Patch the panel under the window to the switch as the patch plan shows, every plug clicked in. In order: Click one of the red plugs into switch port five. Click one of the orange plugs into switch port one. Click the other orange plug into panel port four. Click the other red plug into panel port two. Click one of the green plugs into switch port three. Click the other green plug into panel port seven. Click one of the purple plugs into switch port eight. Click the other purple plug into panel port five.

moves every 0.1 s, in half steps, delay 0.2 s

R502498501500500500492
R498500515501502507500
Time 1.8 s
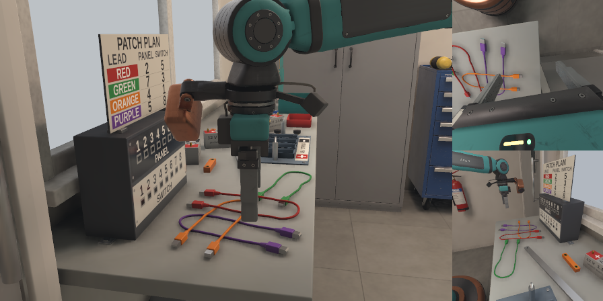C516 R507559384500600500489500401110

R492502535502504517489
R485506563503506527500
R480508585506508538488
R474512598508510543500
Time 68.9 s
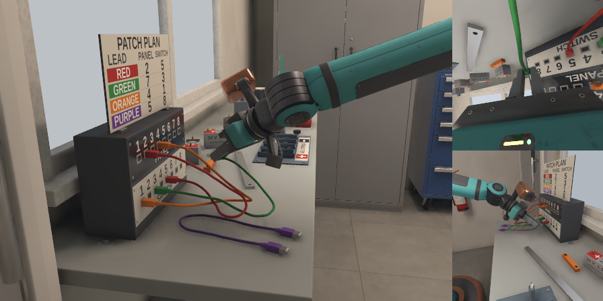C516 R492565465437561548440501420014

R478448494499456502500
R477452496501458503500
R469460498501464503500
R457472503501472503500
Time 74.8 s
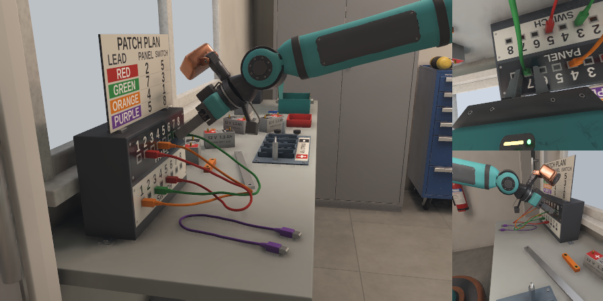C516 R473553466422561517479500402024

R571482469499462497500
R562492468499456497500
R556496470500452500500
R554498469500452500500
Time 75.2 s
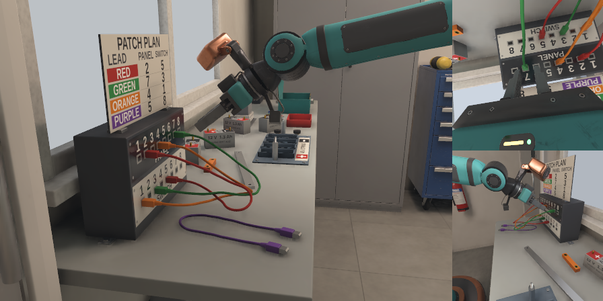C516 R485548462421561507491500400027

R556498470500452500500
R556498470500452500500
R556500470501452498500
R556500470501452498500
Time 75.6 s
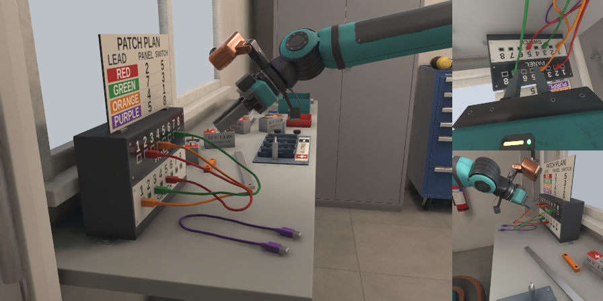C516 R494548457423562485519500402027

R553500470499452497500
R552502469499452497500
R543504469499452497500
R539504467501452498500
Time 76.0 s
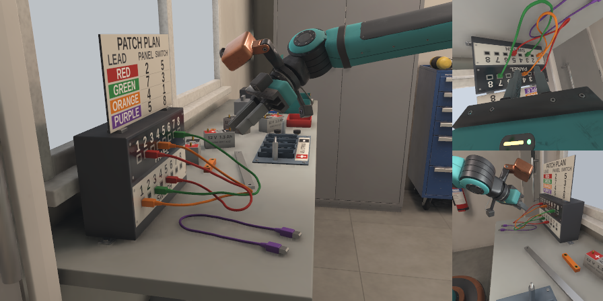C516 R504548451430562465546501411027

R530504467501452498500
R527506465501452498503
R522508464502452497500
R520508465502452497500
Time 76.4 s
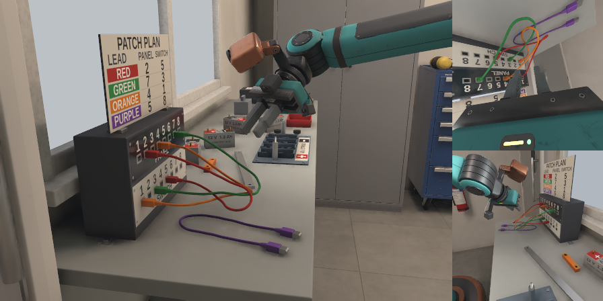C516 R510548446443563447569501427027

R518508464501452498500
R517506466501452498500
R517508466501452498500
R517508466501452498500
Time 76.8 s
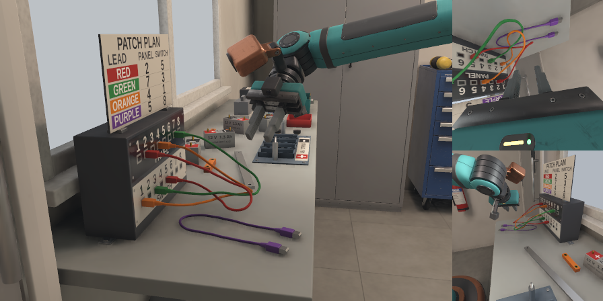C516 R514550440460564434586501449030

R519506467501452498500
R519506467501452498500
R520506468501452498500
R518506469501452498500
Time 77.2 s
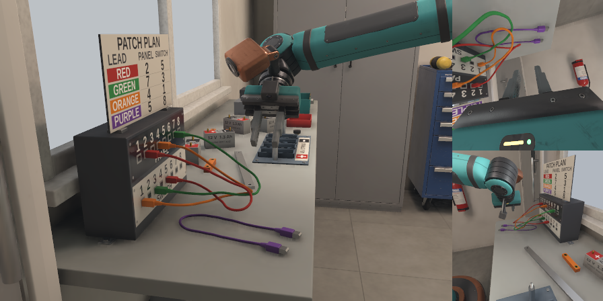C516 R516551434481565426597501476030

R519506470501452498500
R518508469500454500500
R517512470500454500500
R514518471500454500500
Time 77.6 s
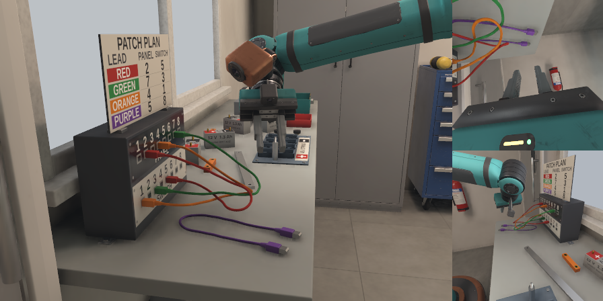C516 R520553429503566425600500504030

R510530474501452498500
R507540476502452501503
R502554476502454501500
R498562478502456501500
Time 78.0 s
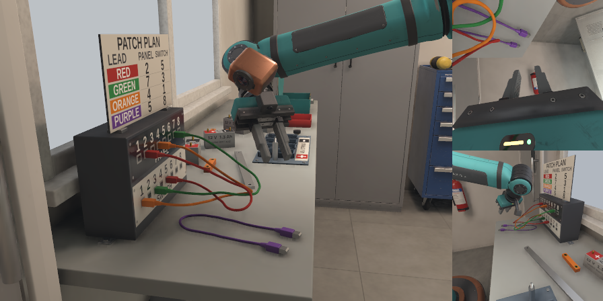C516 R522556424523566429595500531030

R495562481500462500500
R494554485500470500500
R496538491500480500500
R498524495502488501500
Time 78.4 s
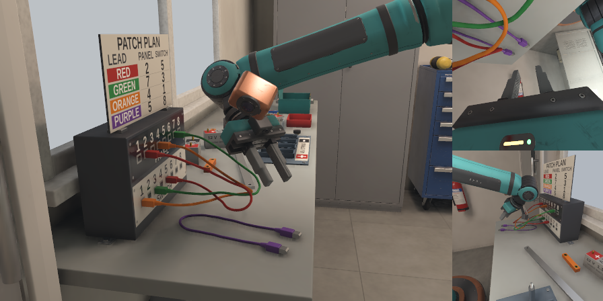C516 R521566420541567438583500555033

hold
R501504498500496500500
hold
hold
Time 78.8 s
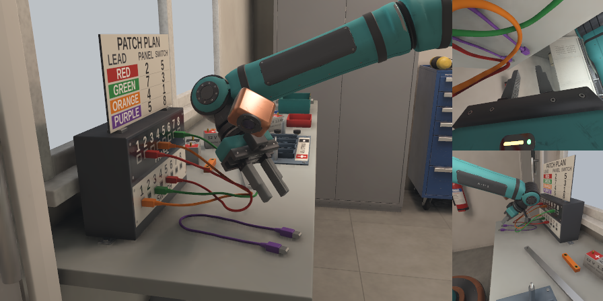C516 R521572419546567442578500563033

hold
hold
R506516494
R510534487
R515552481
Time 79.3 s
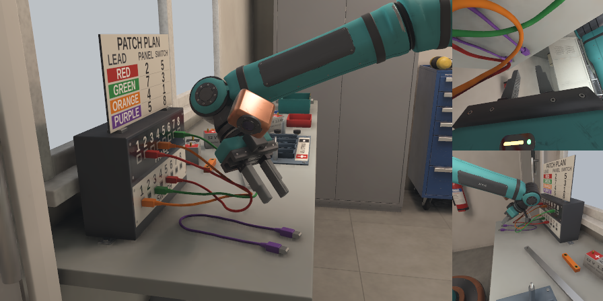C516 R521572419547567442577500564033

R519556479
R519550479502500501500
R518538480
R514526483
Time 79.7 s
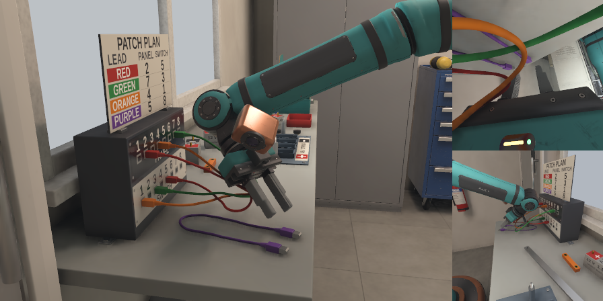C516 R523580416547567442577500563033

R511516488
R507508492
hold
hold
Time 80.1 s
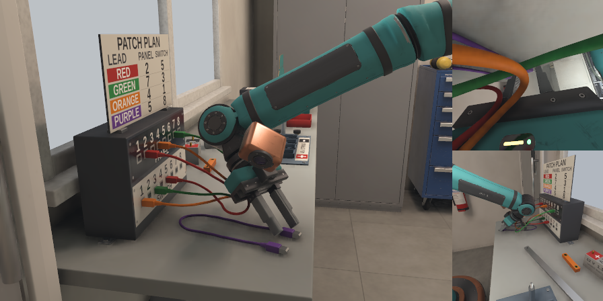C516 R525585413547567443577500564033

R503498499500500500467
hold
hold
hold
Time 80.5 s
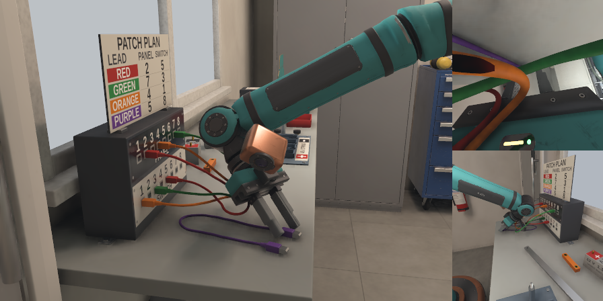C516 R525586413547567443577500564023

hold
R502498501
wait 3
R497474505
R494446510500502500500
